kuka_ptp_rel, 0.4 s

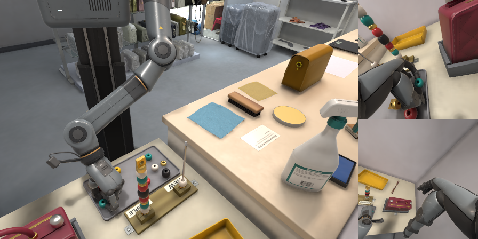R joints 77 64 -36 101 -109 98 -134, 549 -130 551, 0 0 -100, 100 0 0, 96, tips 17 -13 122, 29 106 123, 6 107 125, -18 107 121. L joints 42 10 -78 62 9 -76 130, 578 2 7, 12 -13 -98, -68 -74 2, 9, tips 17 -28 107, 25 -63 109, 6 -44 64, -13 -41 57. Torso joints 792. Base. Camera 977 97 606, -76 22 -61, 24 97 4

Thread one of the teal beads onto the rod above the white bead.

R: PTP_REL {A1 0.00, A2 -0.05, A3 -0.05, A4 0.09, A5 -0.06, A6 0.01, A7 0.11}
L: PTP_REL {A1 -0.22, A2 7.01, A3 2.62, A4 13.27, A5 0.76, A6 -7.00, A7 -1.51}
L: GRIP(0.0)
L: SET_thumb({thumb_x -1.1, thumb_y -0.6, thumb_z 0.8})
L: SET_middle({middle_x 0.0, middle_y -1.0, middle_z -1.5})
